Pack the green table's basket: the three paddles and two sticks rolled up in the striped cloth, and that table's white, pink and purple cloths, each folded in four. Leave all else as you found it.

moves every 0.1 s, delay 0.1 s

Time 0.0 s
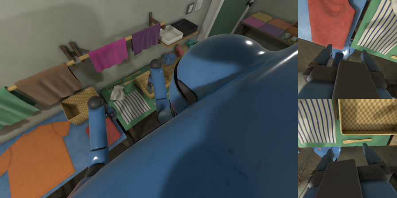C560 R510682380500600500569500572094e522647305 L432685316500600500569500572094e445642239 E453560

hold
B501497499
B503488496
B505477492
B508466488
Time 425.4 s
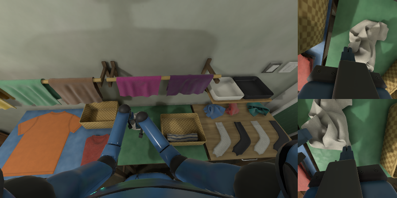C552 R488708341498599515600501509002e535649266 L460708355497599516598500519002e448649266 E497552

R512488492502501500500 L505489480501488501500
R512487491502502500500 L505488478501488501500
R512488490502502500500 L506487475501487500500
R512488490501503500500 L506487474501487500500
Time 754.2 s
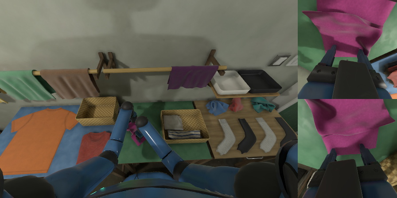C552 R489708324500600500571500571075e537651260 L465708351499600500429500429069e450647272 E497552

hold
hold
hold
R500501500 L500500500
L500502500
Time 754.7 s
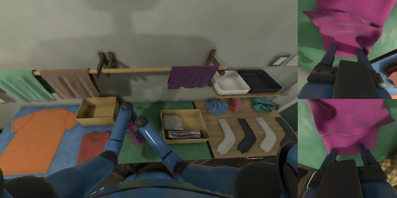C552 R489708324500600500571500571075e537651260 L465708351500600500429500429069e450647272 E497552

L500503500
L500502500
R500500500 L500501500
R501501500 L500501500
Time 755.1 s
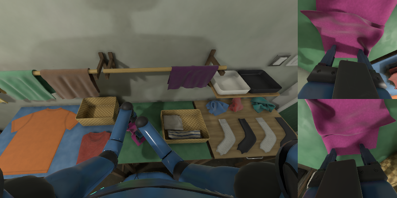C552 R489709324500600500571500571075e537651260 L465709351500600500429500429069e450647272 E497552

R502501498 L500501500
R503500497 L499501501
R504500496 L499502501
R504501496 L499502501
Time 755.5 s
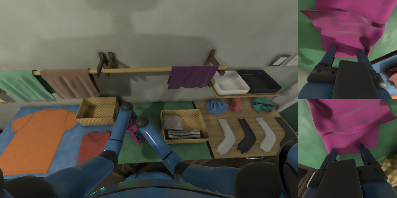C552 R490709323500600500571500571075e538651260 L464710352500600500429500429069e449647273 E497552

R504501496 L498501501
R503501497 L498502501
R503502497 L499502501
R504502497 L499502501
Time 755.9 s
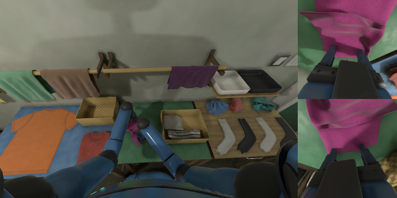C552 R491709321500600500571500571075e539652258 L464710352500600500429500429069e449647273 E497552

R504502496 L498502501
R504502496 L498502501
R504502496 L499502502
R504502496 L499502502
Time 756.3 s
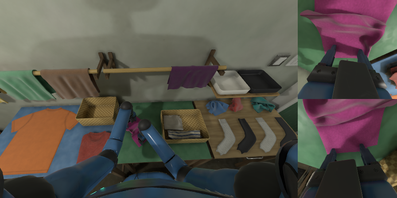C552 R493710320500600500571500571075e541652256 L463710352500600500429500429069e449647274 E497552

R504502496
R505502496 L498502501
R505502496 L498501502
R504502496
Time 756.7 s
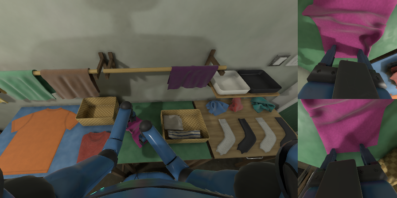C552 R495710318500600500571500571075e542653254 L463710353500600500429500429069e449646274 E497552

R504502496 L499502501
R504502496 L499502501
R505502496 L498502502
R505502496
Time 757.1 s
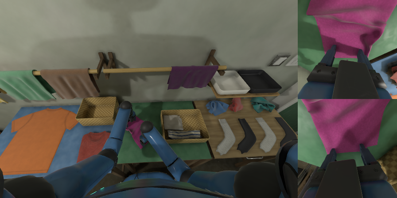C552 R496710317500600500571500571075e544653253 L462710353500600500429500429069e449646275 E497552

R504503496 L499502501
R504503495 L498502501
R505502495
R505503495 L499502501
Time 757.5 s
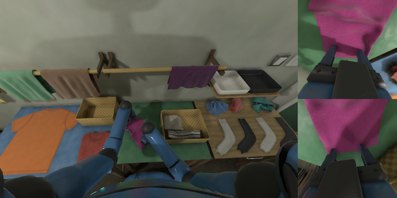C552 R498710315500600500571500571075e545653251 L462710354500600500429500429069e449646275 E497552

L499502501
hold
hold
hold
R501497499 L500496500
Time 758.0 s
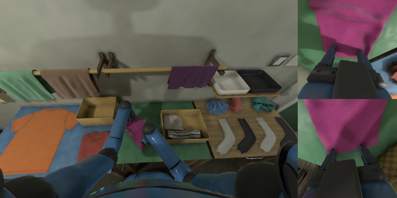C552 R498710314500600500571500571075e546653250 L462710354500600500429500429069e449646276 E497552

R501491499 L500490500
R500486500 L500487500
R500486500 L500486499
R500489500500499500500 L499489499500499500500
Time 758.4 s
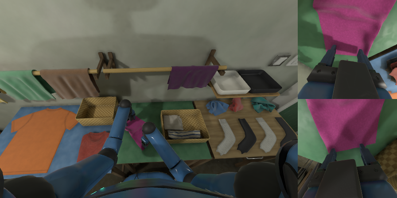C552 R499706314500600500571500571075e546653249 L462706354500600500429500429069e449646275 E497552

R500492502500497500500 L499492499500497500500
R499493504500495501500 L499494498501495499500
R499494505501493501500 L499494496501493499500
R499495507502491501500 L498494495501490499500
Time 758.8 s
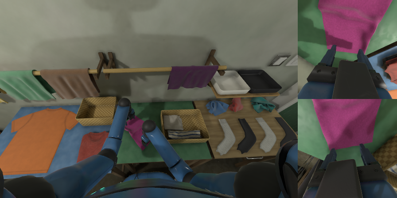C552 R499702315499600500568501574075e545653250 L461702354501600501432501426069e449646274 E497552

R499495508502489501500 L498495494501489498500
R499495509502487502500 L498495493501487498500
R499495511502486502500 L498495493501486498500
R499495512503485501500 L498496492501485497500
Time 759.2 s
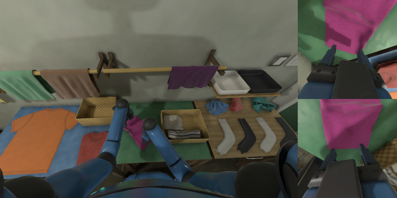C552 R498700318497600502554500584075e545653252 L460700351503600503446504416069e448648270 E497552

R498496511503484501500 L498497491501484497503
R498497511503484501500 L498497491501484497500
R499497511503484501500 L498497491501484497500
R498497511503483501500 L499497492500484497500
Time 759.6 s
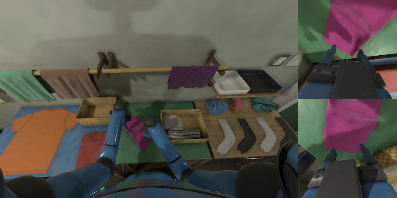C552 R498698323494600506532497595075e544653254 L459698347506600506468508405069e446650265 E497552

R498498511503484501500 L499498492500484497500
R498499511502485501500 L499499491500485497500
R498499510502485501500 L500500491500486498500
R497499509501485500500 L501500492500485498500
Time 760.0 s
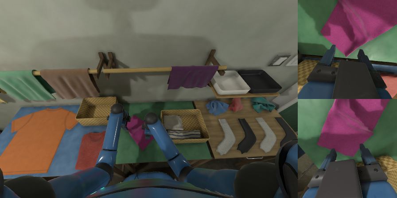C552 R497697328491599507508493599075e543652256 L459697343509599508493509401072e445651260 E497552

R496500509500485500500 L503501491500485497500
R494501509500484500500 L505501491499485497500
R493501509499484500500 L506501490499484497500
R492501510498483500500 L508501490499483497500
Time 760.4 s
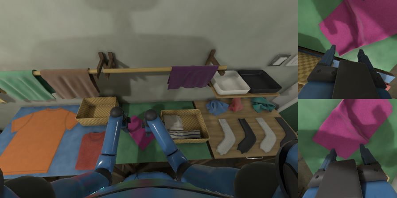C552 R495697333489599506483493598075e541651261 L460697340511599510517508402072e445652255 E497552

R491502510497482500500 L510502489499483497500
R490502509497483501500 L510502490499483497500
R490501509497483501500 L510502490499483497503
R490501508496484501500 L510502490499484497500
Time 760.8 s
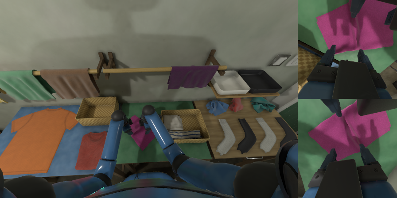C552 R492698336488599499461496592075e537649268 L463698335512599512539506408072e445653250 E497552

R490502508496485502500 L510502491499485497500
R491502507497487502500 L509502491499487497500
R492501506497488502500 L508502493499489497500
R494501505498490502500 L507501494499490498500
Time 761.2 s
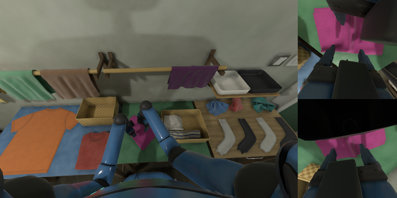C552 R487699340487599490438500578075e533645276 L468699331514598514562502422075e445653245 E497552

R496500504499493501500 L505501495500493499500
R498500502 L502500497500496499500
R499500500500499501500
L500500500
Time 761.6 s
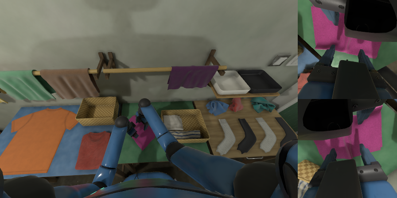C552 R485700342487598486430501571075e531643280 L470700329514598514571500429075e444654243 E497552

hold
hold
R500504501 L500504501
R500509502 L501509502501501500500
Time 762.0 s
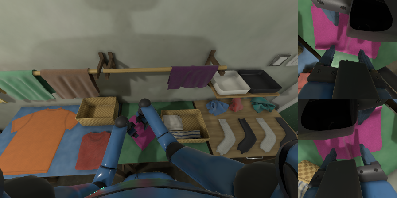C552 R485700342486598486429500571075e531643280 L470700329515598514571500430075e444654243 E497552

R500511503 L501511502
R500510503 L500510501
R499507501 L498508499
R498504499 L497505497
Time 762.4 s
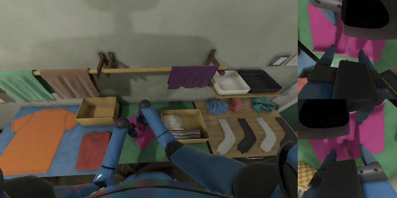C552 R485705343486598486429500571075e530643281 L471705329515598515570500429075e444654243 E497552

R498503497 L496503495
R498504497 L496504495
R498506498 L499506498
R498507498 L501507501
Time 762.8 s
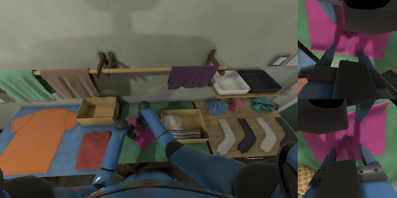C552 R484707343486598486429500571075e530643281 L469707328515598515570500429075e444654241 E497552

R499505499 L501505502
hold
hold
hold
hold
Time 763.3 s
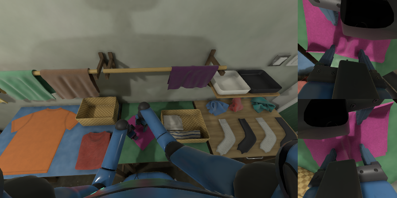C552 R483708342486598486429500571075e530643281 L469708328515598515570500429075e444654241 E497552

R500501499 L500500500
L500502500
R500501500 L501502500
R500501500 L501502500
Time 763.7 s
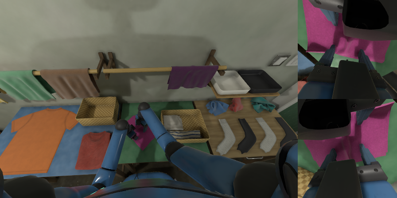C552 R483709342486598486429500571075e530643281 L469709328515598515570500429075e444654241 E497552

R500501500 L500502500
R500502499499500500490 L500502500500500500490
R499503500499500500490 L500502500500500500490
R499503500500500500490 L500503500499500500490
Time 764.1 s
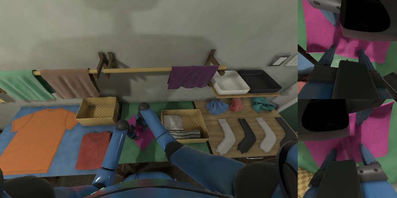C552 R483709342486598485429500571075e530643282 L469709329515598515570500429075e444654242 E497552

hold
L500503500500500500500
hold
R500503499499500500490 L500503500500500500492
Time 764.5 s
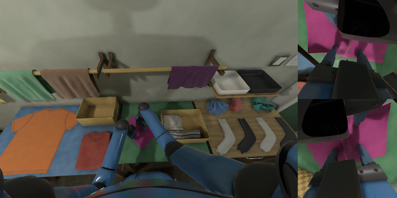C552 R483709343486598486429500571066e530642282 L470709329515598515570501429065e444654242 E497552

R500503499499500500490
L499503500
R500504500500500500500
R501504499500500500494 L499503500499500500491
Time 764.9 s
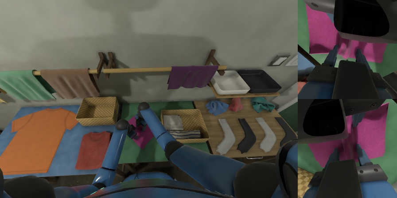C552 R483709343486598485429500571056e529642282 L469709329515598515570501429058e444654242 E497552

R501504499
L500504500500500500500
hold
R500503500499500500490 L499503500500500500492
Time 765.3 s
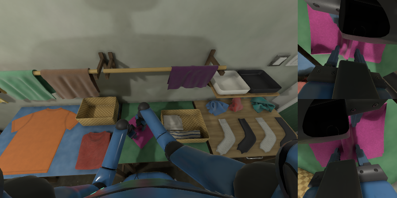C552 R483709343486598486429500571050e530642282 L469709329514598515570501429049e444654242 E497552

R500504500499500500490
R500504500500500500503 L500504500
hold
R500503499499500500493 L499504500499500500492
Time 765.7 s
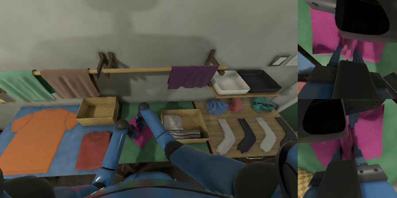C552 R483709343486598486429500571040e529642282 L469709329514598515570501429041e444654242 E497552

R500503500499500500500
R500503500500500500490
R500504500500500500490 L500503500
hold
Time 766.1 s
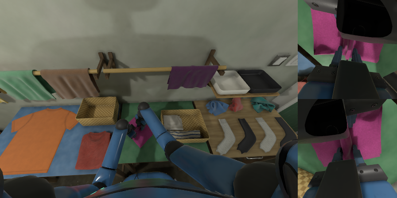C552 R482709343485598486429500571035e529642282 L469709329514598515570500429033e444654243 E497552

R501504499
R501504499499500500492 L500503500500500500492
hold
L499503500
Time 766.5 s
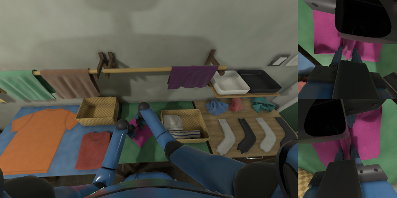C552 R483709343485598486429500571026e529642282 L469709329514598515570501429033e444654243 E497552

hold
R500503499
hold
R501503499500500500491 L500503500500500500492
